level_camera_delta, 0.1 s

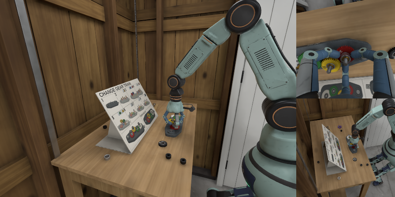R 141 373 698, 0 100 0, -85 0 -52, 30, tips 0 -23 132, 20 11 132, -20 11 132. Base. Camera 404, -1 29 96, 100 2 0

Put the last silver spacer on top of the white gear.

R499478499500500500501t500500500i500500500m500500500 B500500500
